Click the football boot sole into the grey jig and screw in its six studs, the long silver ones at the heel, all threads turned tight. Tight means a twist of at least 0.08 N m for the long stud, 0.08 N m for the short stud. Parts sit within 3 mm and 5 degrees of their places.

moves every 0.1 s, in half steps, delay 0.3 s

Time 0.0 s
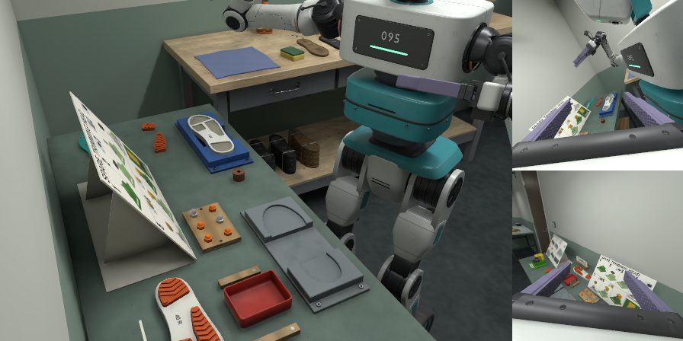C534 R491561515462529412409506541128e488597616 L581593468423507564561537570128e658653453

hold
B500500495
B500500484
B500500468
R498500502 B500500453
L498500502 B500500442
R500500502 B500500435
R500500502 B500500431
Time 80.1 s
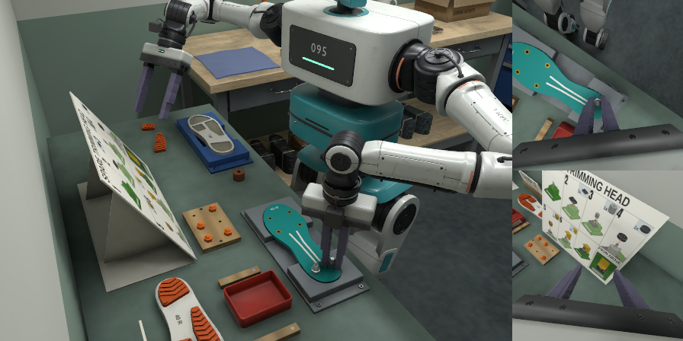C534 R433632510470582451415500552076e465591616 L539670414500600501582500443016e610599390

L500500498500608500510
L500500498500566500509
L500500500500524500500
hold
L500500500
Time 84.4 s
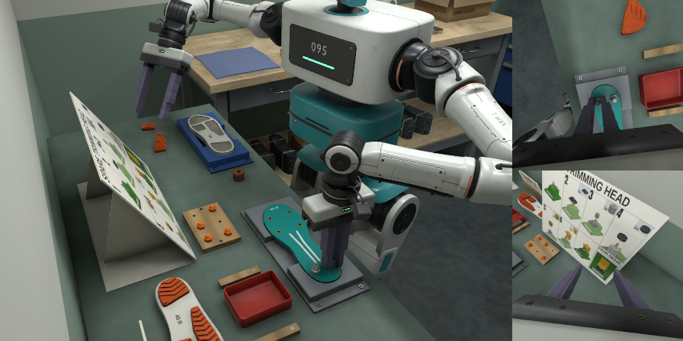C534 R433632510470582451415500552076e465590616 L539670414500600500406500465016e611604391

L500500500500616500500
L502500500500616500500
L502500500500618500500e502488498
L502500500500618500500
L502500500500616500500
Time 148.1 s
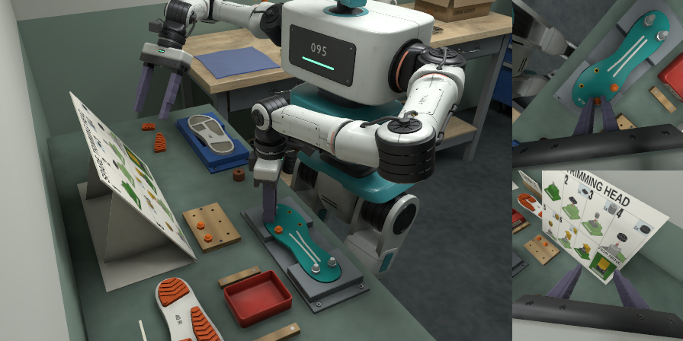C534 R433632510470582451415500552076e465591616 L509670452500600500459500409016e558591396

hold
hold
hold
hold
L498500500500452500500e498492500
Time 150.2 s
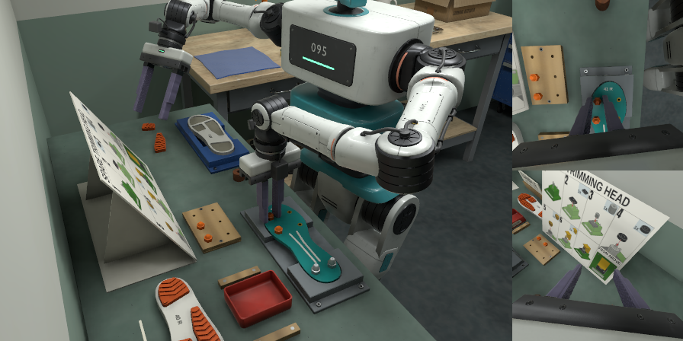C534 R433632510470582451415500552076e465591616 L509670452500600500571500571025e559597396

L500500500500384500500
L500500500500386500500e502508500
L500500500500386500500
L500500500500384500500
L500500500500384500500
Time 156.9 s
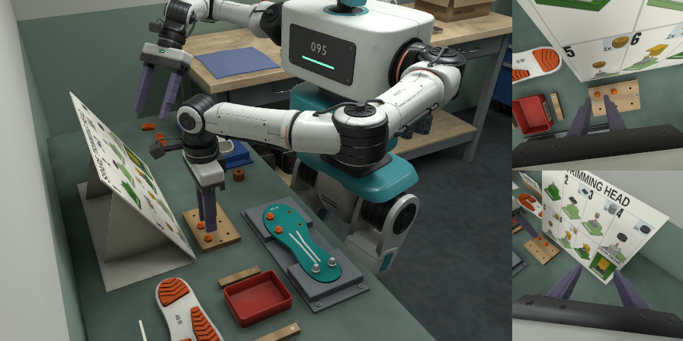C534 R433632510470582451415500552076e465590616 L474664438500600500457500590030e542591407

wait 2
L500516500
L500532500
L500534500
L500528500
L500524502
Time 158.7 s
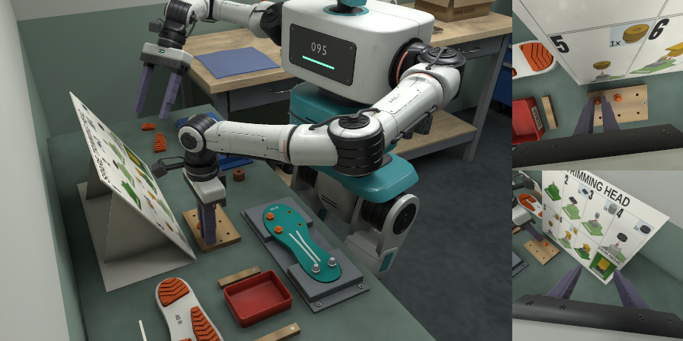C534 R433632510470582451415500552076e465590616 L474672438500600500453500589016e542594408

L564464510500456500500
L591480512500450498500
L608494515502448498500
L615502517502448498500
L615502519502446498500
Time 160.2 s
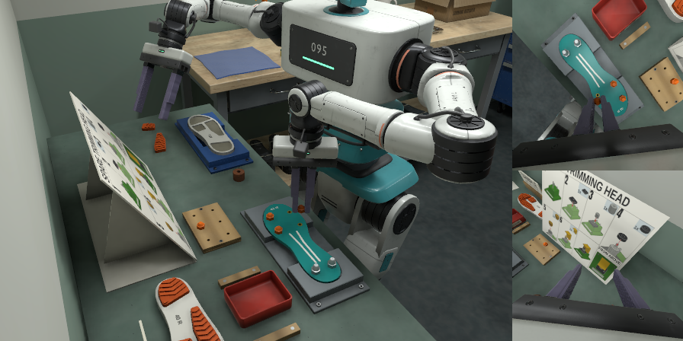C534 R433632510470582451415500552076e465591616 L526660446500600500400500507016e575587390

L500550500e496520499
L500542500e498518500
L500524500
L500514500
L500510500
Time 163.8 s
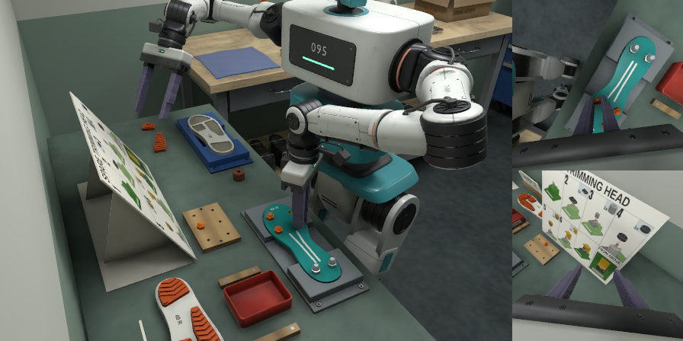C534 R433632510470582451415500552076e465591616 L525669446500600500444500417016e572581391

hold
L500500500500452500500
L500500500500404500500
L498500500500386500500
L500500500500386500500e502502500
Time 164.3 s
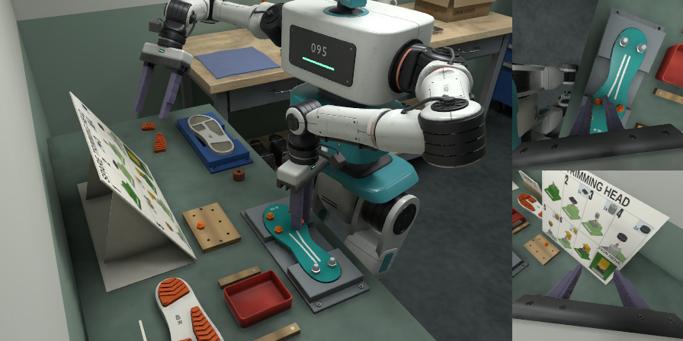C534 R433632510470582451415500552076e465591616 L526670447501600500452500412025e572582391

L500500500500386500500
L500500500500384500500
L500500500500384500500
L500500500500384500500e500502500
L500502500500384500500
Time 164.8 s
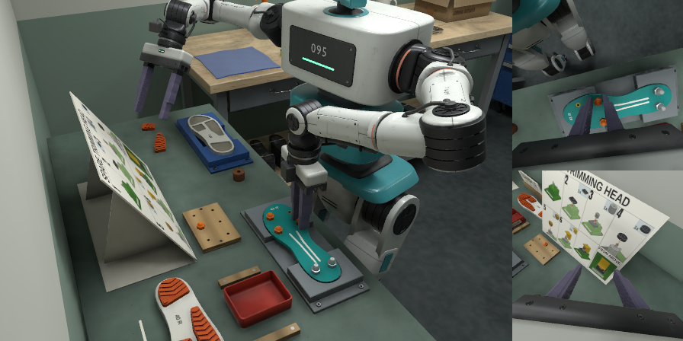C534 R433632510470582451415500552076e465591616 L526670447500600500555500416025e572583391

L500502500500386500500
L500500500500386500500
L500498500500384500500e502502500
L500500500500384500500
L500502500500386500500
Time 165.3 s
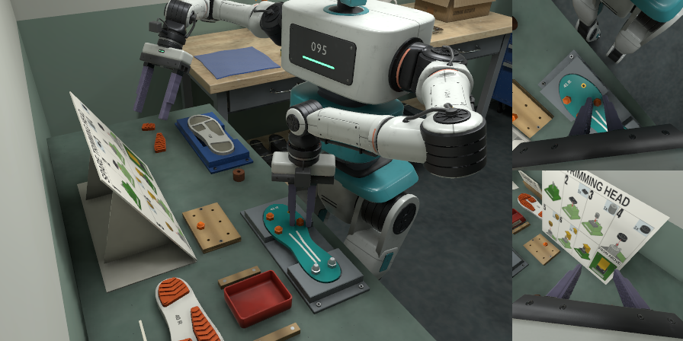C534 R433632510470582451415500552076e465590616 L526670447500600500600500499025e573585391

L500502500500386500500
L500500500500384500500e498504502
L500498500500384500500
L500500500500386500500
L500500500500386500500
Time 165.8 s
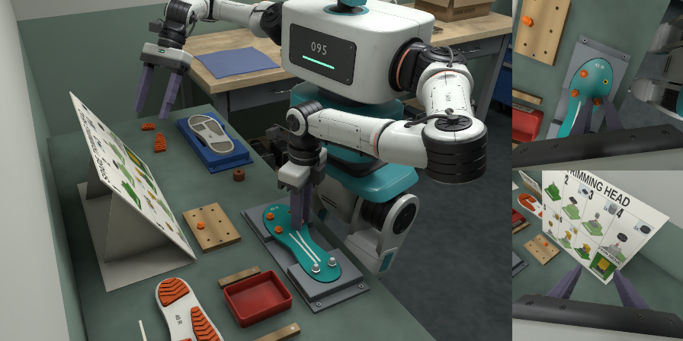C534 R433632510470582451415500552076e465590616 L526670447500600500537500593025e573587390

L500500500500384500500e500508500
L500500500498384500500
L500500500500384500500
L500500500500386500500e500506500
L500500500500394500475
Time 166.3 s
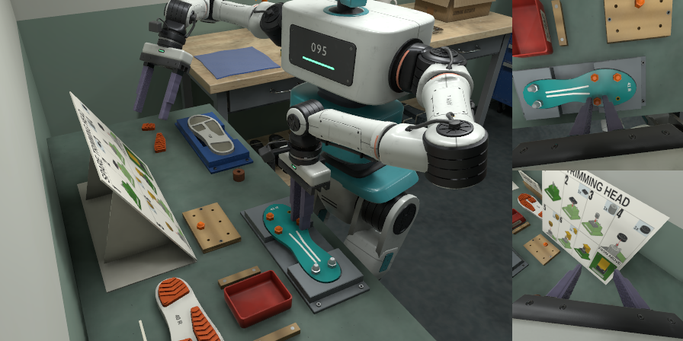C534 R433632510470582451415500552076e465591616 L526670447500600500435500576025e574590390

L500500500500434500500
L500500500500476498500
hold
L500500500500500500500
hold
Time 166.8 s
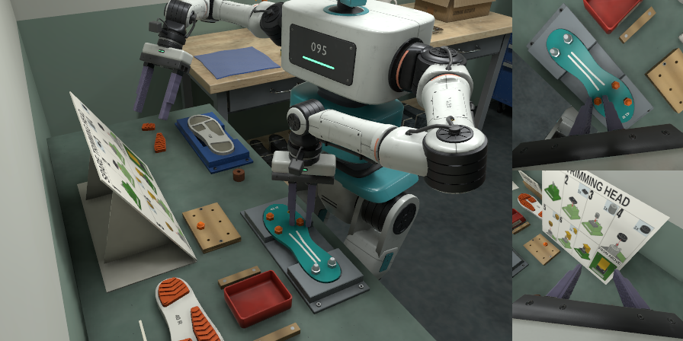C534 R433632510470582451415500552076e465590616 L526670447500600500401500512017e574591390

hold
hold
L500500500500548500500
L500500500500598500500e496488501
L500500500500614500500
L500500500500614500500
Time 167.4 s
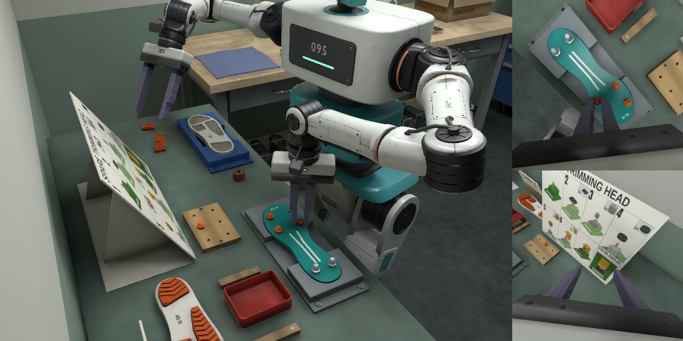C534 R433632510470582451415500552076e465590616 L526670447500600500404500526016e574591390

L500500500500616500500
L500500500500616500500e498486500
L500500500500614500500
L498500502500614500500
L498500502502616500500
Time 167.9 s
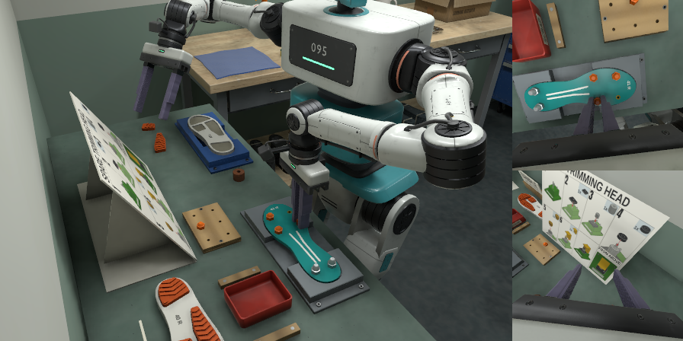C534 R433632510470582451415500552076e465591616 L526670446500600500478500598016e573588390

L498500502502616500500e500490500
L498500502502616500500
L498500502502616500500
L501500504502616500500e498492500
L501500504502614500500
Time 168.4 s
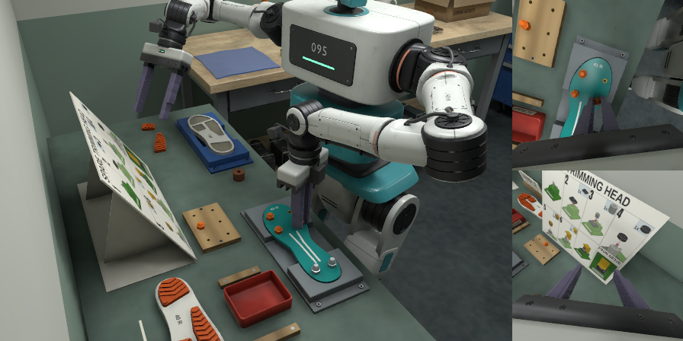C534 R433632510470582451415500552076e465591616 L526670446500600500577500564016e573586391

L501500504502614500500
L501500504500616500500e498492500
L501500504500616500500
L501500504502616500500
L503500503502616500500e498492502
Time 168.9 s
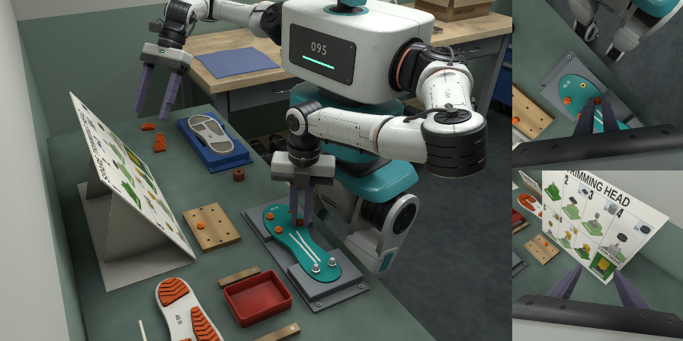C534 R433632510470582451415500552076e465590616 L525670446500600500592500462016e573584391

L503500503500616500500
L503500503500614498500
L502500502500614498500
L502500502500616500500e497490503
L502500502500608500510
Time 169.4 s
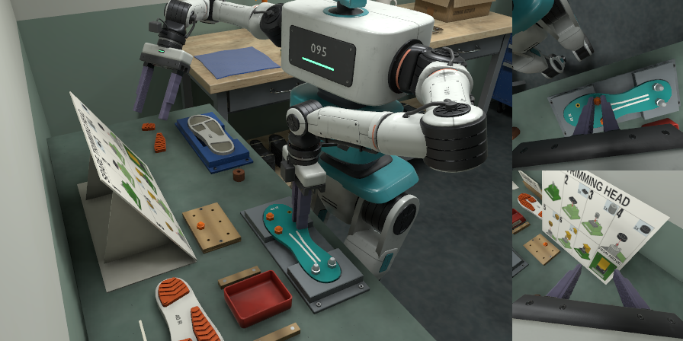C534 R433632510470582451415500552076e465591616 L525670446500600500509500400016e572583391

L502500502500566498509
L502500502500524498500
L502500500500504500500
hold
L500500500
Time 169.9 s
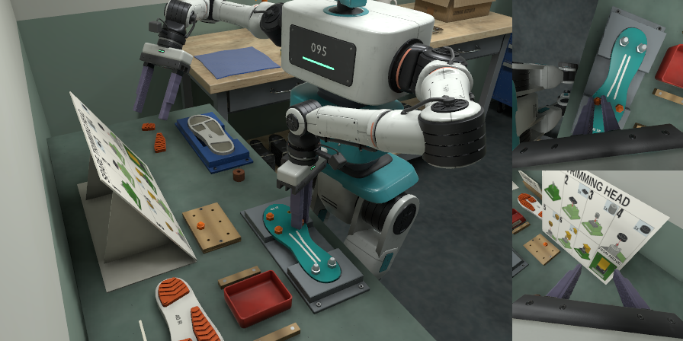C534 R433632510470582451415500552076e465591616 L526670447501600500439500420026e572581391

hold
hold
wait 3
L500500500500452500500
L500500500500402500500
L500500500500386500500e500502500
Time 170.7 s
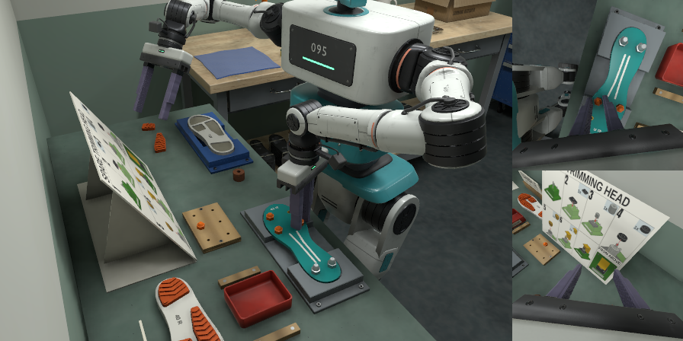C534 R433632510470582451415500552076e465591616 L526670447500600500440500420025e572581391

L500500500500386500500
L500500500500384500500
L500500500500384500500
L500500500500384500500e500502500
L500500500500384500500
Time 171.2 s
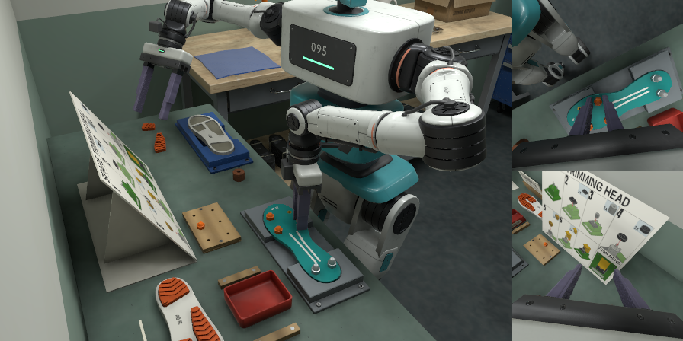C534 R433632510470582451415500552076e465591616 L526670447500600500535500407025e572583391

L500500500500386500500
L500500500500386500500
L500500500500384500500e502506500
L500500500500384502500
L500500500500386502500
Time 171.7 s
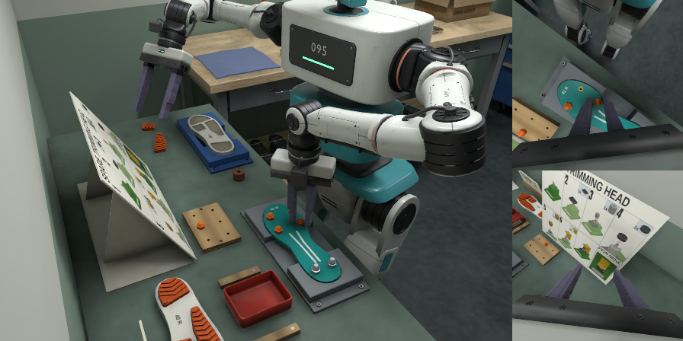C534 R433632510470582451415500552076e465591616 L526670447500600500599500488025e573585391

L500500500500386500500e500502500
L500500500500384500500
L500500500500384500500
L500500500500386500500
L500500500500386500500e500508500
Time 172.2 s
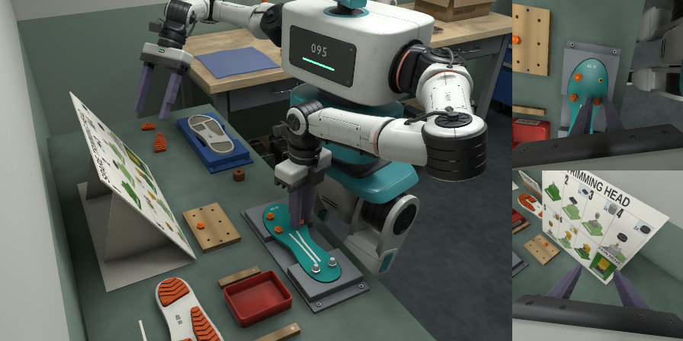C534 R433632510470582451415500552076e464591615 L526670447500600500556500583025e573586391

L500500500500384500500
L500500500500384500500
L500500500500386500500e500504500
L500500500500386500500
L500500500500384500500
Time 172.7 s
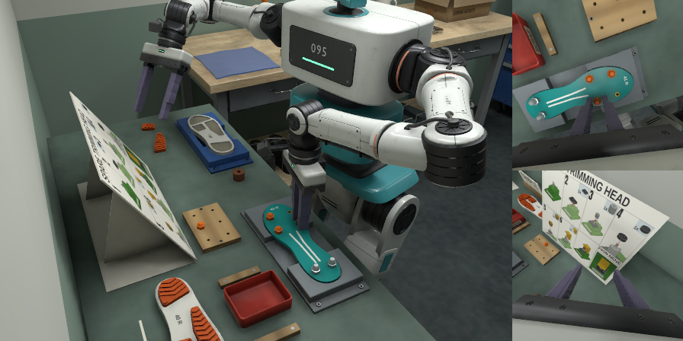C534 R433632510470582451415500552076e465591616 L526670447500600500452500588025e574590390

L500502500500392500475
L500500500500434500500
L500500500500476500500
hold
hold
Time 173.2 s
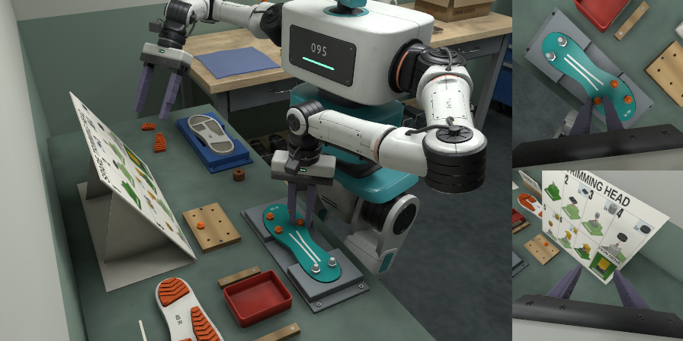C534 R433632510470582451415500552076e465591616 L526670447500600500401500514025e574592390

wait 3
L500500500500550500500e496486501
L500500500500598500500
L500500500500614500500
L500500500500614500500
L500500500500614500500e498490500
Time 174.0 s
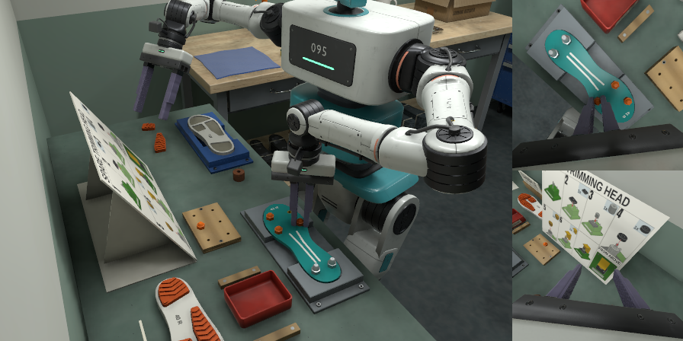C534 R433632510470582451415500552076e465591616 L526670447500600500407500537016e574590390

L500500500500616500500
L498500500500616500500
L498500502500614502500e500492500
L498500502500614502500
L498500502500616500500
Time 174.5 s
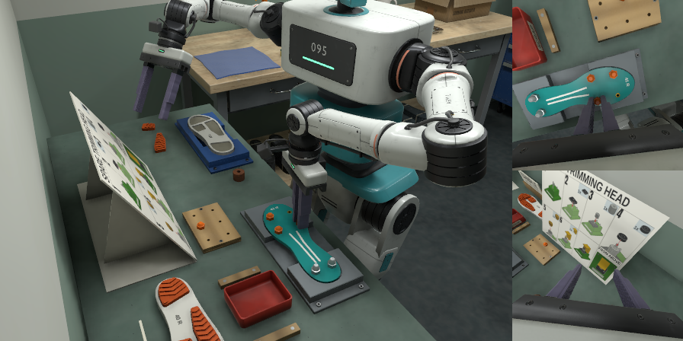C534 R433632510470582451415500552076e465591616 L526670446500600500489500599016e574588390

L498500502500616500500e496486501
L498500502502616500500
L501500504502616500500
L501500504500616500500
L501500504500616500500e498494500
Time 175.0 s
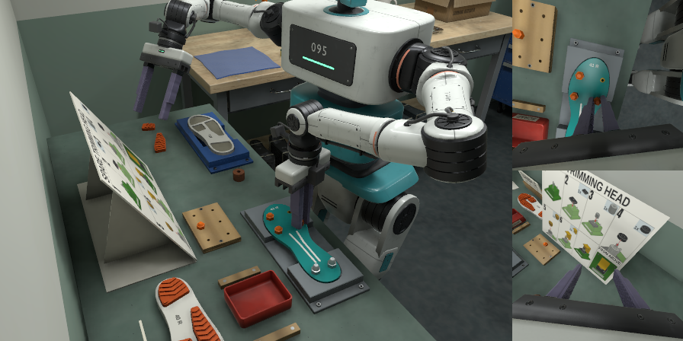C534 R433632510470582451415500552076e465591616 L526670446500600500576500565016e573586391

L501500504502616500500
L501500504502616500500e500492500
L501500504502614500500
L503500503500614500500
L503500503500616500500e498488500
